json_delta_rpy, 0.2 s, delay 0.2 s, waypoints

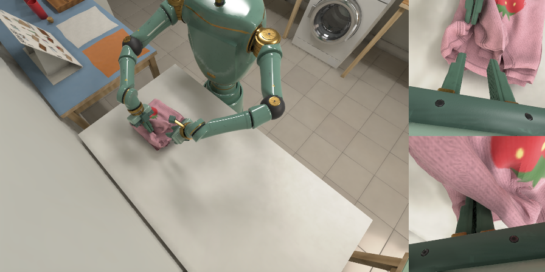R 638 -37 71, 11 39 -91, -99 2 -11, 2. L 604 85 135, 12 -71 -69, -99 -4 -12, 31. Base. Camera 829 454 948, -33 -26 -91, -58 81 -2

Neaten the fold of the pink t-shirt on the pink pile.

{"right": {"rotation": {"roll": -0.3, "pitch": 0.4, "yaw": -0.3}, "grip": 0.01}, "left": {"position": {"x": 42.5, "y": -12.0, "z": -20.3}, "rotation": {"roll": -2.1, "pitch": 5.3, "yaw": -2.7}, "grip": 0.31}, "base": {"forward": 0.0, "left": 0.1, "turn_left": 0.0}}
